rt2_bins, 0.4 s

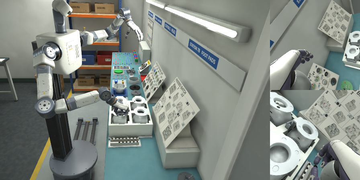R 555 -191 191, 5 3 -100, 87 49 6, 0, tips 17 35 106, 19 56 108, 6 43 70, -10 40 63, -21 40 57. L 470 343 572, 0 0 -100, -93 38 0, 96, tips 15 21 118, 21 -114 119, 4 -115 121, -13 -115 117, -28 -113 96. Base. Camera 858 -1173 929, -20 86 -47, 97 24 4

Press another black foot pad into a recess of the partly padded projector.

0 145 203 128 127 129 128 255 128 128 128 128 128 128 128 128 128 128 128 128 128 128 128 128 128 128 128 128 128 0 128 128 128 128 128 128 128 128 128 128 128 128 128 128 128 128 128 128
